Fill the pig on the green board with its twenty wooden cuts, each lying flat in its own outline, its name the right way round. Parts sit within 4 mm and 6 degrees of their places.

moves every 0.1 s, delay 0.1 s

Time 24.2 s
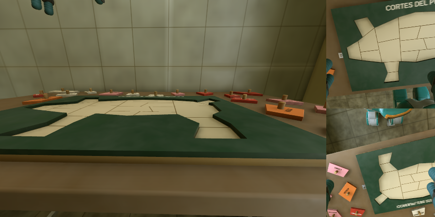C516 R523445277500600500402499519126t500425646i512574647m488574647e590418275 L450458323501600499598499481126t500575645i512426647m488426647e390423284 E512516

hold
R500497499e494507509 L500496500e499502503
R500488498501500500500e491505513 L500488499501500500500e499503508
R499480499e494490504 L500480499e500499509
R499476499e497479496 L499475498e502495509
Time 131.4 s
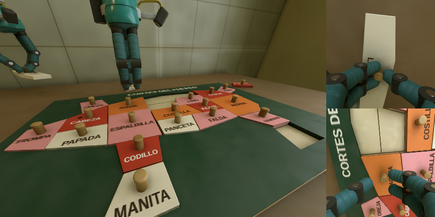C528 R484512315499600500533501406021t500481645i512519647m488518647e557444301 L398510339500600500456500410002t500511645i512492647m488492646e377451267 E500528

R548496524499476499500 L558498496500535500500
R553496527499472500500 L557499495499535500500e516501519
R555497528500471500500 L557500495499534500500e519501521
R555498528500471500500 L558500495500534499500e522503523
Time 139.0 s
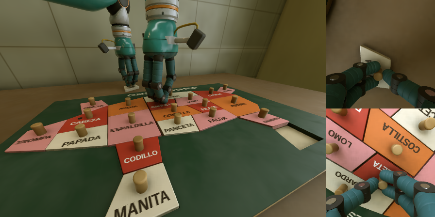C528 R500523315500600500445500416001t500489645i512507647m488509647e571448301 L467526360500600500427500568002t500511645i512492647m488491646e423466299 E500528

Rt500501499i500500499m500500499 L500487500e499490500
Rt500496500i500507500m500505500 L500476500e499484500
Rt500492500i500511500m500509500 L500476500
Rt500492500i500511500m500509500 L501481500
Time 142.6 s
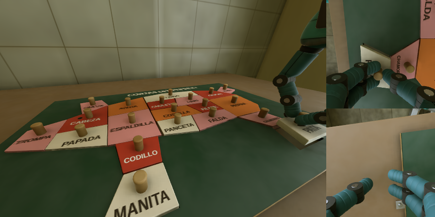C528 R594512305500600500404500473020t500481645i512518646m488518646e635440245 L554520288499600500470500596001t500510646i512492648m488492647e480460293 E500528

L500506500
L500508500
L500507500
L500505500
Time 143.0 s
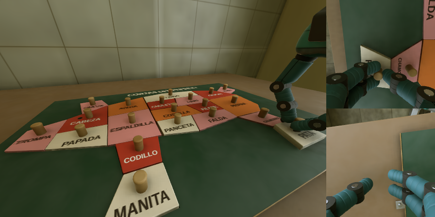C528 R594512305500600500404500473020t500481645i512518646m488518646e635440245 L554523288499600500471500596001t500510646i512492648m488492647e480462293 E500528

hold
L500501500
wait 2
R499498498 Lt500496498i500503498m500502498
R498495495 Lt500501499i500497499m500497499
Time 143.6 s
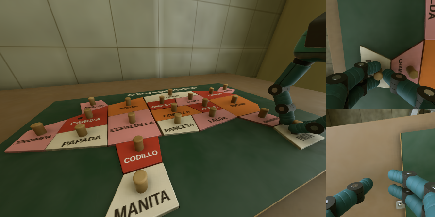C528 R594512305500600500404500473020t500481645i512518646m488518646e635440245 L554524288499600500471500596001t500510646i512492647m488492647e480462293 E500528

R498492493 Lt500507499i500492499m500492499
R497489491 Lt500509500i500490500m500491500
R496487489 Li500491500m500491501
R496486487 L500498500i500495500m500495500
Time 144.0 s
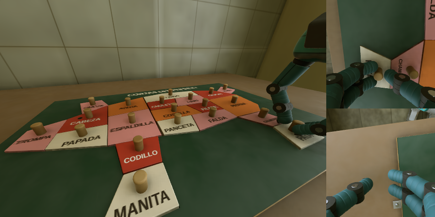C528 R593508302500600500404500473020t500481645i512518646m488518646e635439242 L554524288499600500471500596012t500515645i512486646m488486646e480462293 E500528

R496486487 L500487500m500498500
R495486487 L500475500
R495487487 L495472500
R496487487 L489474500e489483505
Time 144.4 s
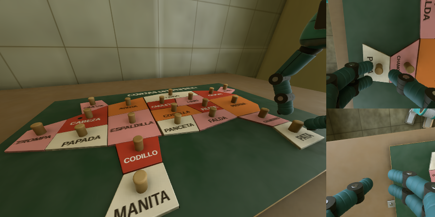C528 R591502296500600500404500473020t500481645i512518646m488518646e636439238 L554518288499600500471500596020t500519645i512482647m488481646e480460293 E500528

R495487487 L482469501e483480507
R495487487 L476463501e477480508
R496489488 L473464500e475481507
R497491490 L473471500500500500500e476484506
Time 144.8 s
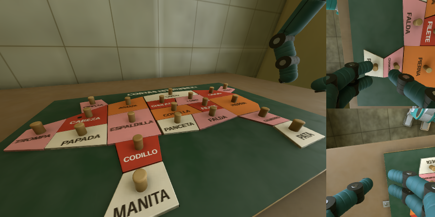C528 R589496290500600500404500473020t500481645i512518646m488518646e637438233 L545502288500600500471500596021t500519645i512481647m488481646e470449296 E500528

R497492492 L478478500
R498495494 L484485500
R499497496 L490491500
R499498498 L496495501
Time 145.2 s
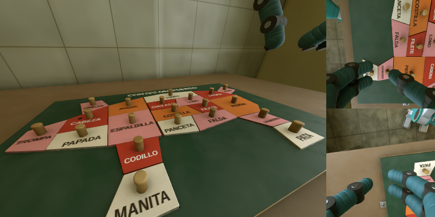C528 R588493287500600500404500473020t500481645i512518646m488518646e637438231 L537494288500600500471500596021t500519645i512481647m488481646e464446298 E500528

L499498500
hold
hold
hold
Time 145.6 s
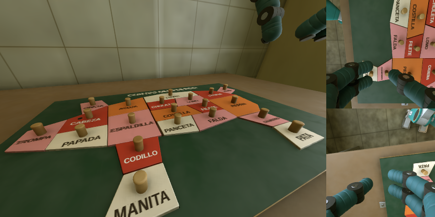C528 R588493286500600500404500473020t500481645i512518646m488518646e637438231 L536493288500600500470500596021t500519645i512481647m488481646e463446298 E500528

hold
hold
hold
hold
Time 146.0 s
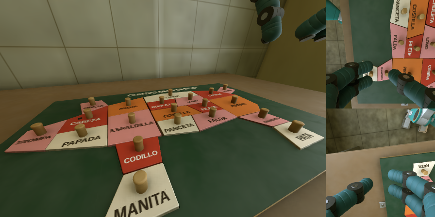C528 R588493286500600500404500473020t500481645i512518646m488518646e637438231 L536493288500600500470500596021t500519645i512481647m488481646e463446298 E500528

hold
hold
hold
hold
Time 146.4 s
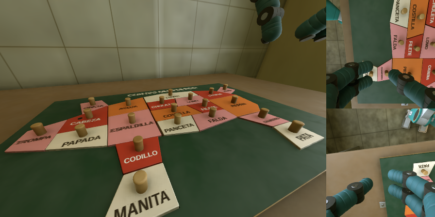C528 R588493286500600500404500473020t500481645i512518646m488518646e637438231 L536493288499600500470500596021t500519645i512481647m488481646e463446298 E500528

done
